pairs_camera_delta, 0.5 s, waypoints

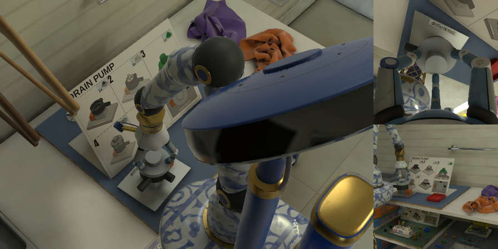R -94 91 1445, -2 59 81, 68 -59 45, 67, tips 0 -41 147, 37 21 147, -36 20 147. Base. Camera 1355, 2 -59 -80

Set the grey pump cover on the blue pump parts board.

position x=+0 y=+1 z=+2 rotation rx=-1.1 ry=+34.8 rz=+47.3 grip=-20 thumb thumb_x=+0 thumb_y=+13 thumb_z=-1 index index_x=-11 index_y=-6 index_z=+0 middle middle_x=+11 middle_y=-6 middle_z=-1
